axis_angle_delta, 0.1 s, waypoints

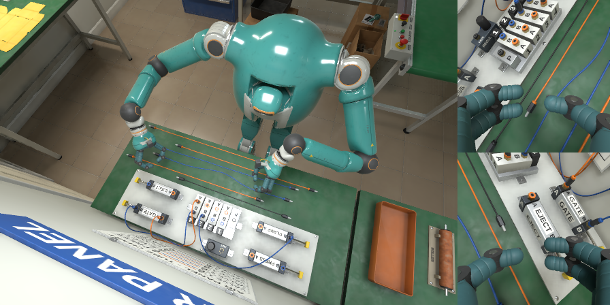R 493 -364 124, 49 40 -77, 85 -42 32, 22, tips 0 -20 129, 12 19 130, -12 19 130. L 425 57 120, 55 -35 -76, -79 -52 -33, 22, tips 0 20 130, 12 -19 130, -12 -19 130. Base. Camera 651 75 955, -35 -19 -92, -36 93 -5

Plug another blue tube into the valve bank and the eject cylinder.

right position: -2.9 -1.7 -1.5; rotation: -0.76 0.55 0.35 9.9; gripper: 2.2; thumb: 0.0 0.0 0.0; index: 0.0 0.1 0.0; middle: 0.0 0.1 0.0
left position: -2.0 3.0 -1.4; rotation: 0.73 0.58 -0.37 9.6; gripper: 2.2; thumb: 0.0 0.1 0.0; index: 0.0 0.0 0.0; middle: 0.0 0.0 0.1
base: 0.0 0.0 0.0
